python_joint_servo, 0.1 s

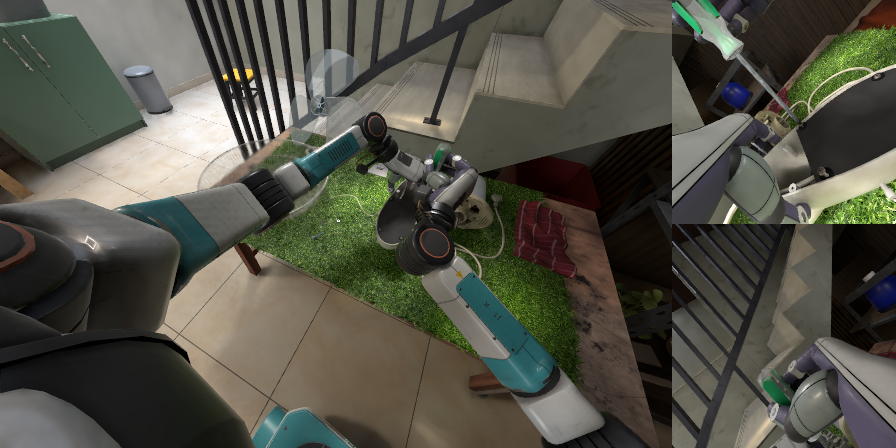R joints 49 14 -64 105 -52 -64 156, 630 82 271, 75 66 1, 64 -74 22, 10, tips 15 32 121, 22 59 122, 5 55 121, -13 56 118, -27 56 107. L joints 62 24 -33 61 81 -72 -75, 697 130 94, 20 -15 -97, -13 97 -18, 71, tips 15 -7 122, 21 -96 121, 4 -89 123, -12 -87 119, -28 -88 105. Torso joints 185. Camera 175 42 544, 53 35 -77, 55 -84 0
right.servo_j([0.847, 0.250, -1.115, 1.832, -0.913, -1.122, 2.728])
right.gripper.move(0.010)
right.move_thumb(0.015, 0.032, 0.121)
right.move_index(0.022, 0.059, 0.122)
right.move_middle(0.005, 0.055, 0.121)
right.move_ring(-0.013, 0.056, 0.118)
right.move_little(-0.027, 0.056, 0.107)
left.servo_j([1.083, 0.421, -0.575, 1.065, 1.421, -1.251, -1.314])
left.gripper.move(0.071)
left.move_thumb(0.015, -0.007, 0.122)
left.move_index(0.021, -0.096, 0.121)
left.move_middle(0.004, -0.089, 0.123)
left.move_ring(-0.012, -0.087, 0.119)
left.move_little(-0.028, -0.088, 0.105)
torso.move(0.185)

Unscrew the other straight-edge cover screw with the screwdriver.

right.servo_j([0.818, 0.084, -1.099, 1.725, -1.058, -1.362, 2.715])
right.gripper.move(0.000)
right.move_thumb(0.016, 0.061, 0.107)
right.move_index(0.021, 0.048, 0.119)
right.move_middle(0.005, 0.047, 0.117)
right.move_ring(-0.012, 0.050, 0.117)
right.move_little(-0.027, 0.056, 0.108)
left.servo_j([1.082, 0.422, -0.574, 1.068, 1.420, -1.250, -1.312])
left.gripper.move(0.056)
left.move_thumb(0.015, -0.021, 0.121)
left.move_index(0.020, -0.091, 0.122)
left.move_middle(0.004, -0.081, 0.123)
left.move_ring(-0.012, -0.086, 0.119)
